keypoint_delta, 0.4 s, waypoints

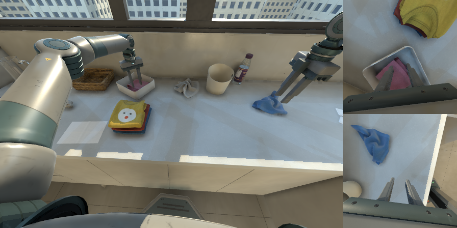R 489 323 395, 0 100 0, -10 0 -100, 40. L -242 450 692, 0 100 0, -82 0 -57, 46. Base. Head 6 48. Camera 526, 0 74 67, 100 0 0

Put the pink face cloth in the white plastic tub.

R500500500 L497514495537505526505493510 B500500500
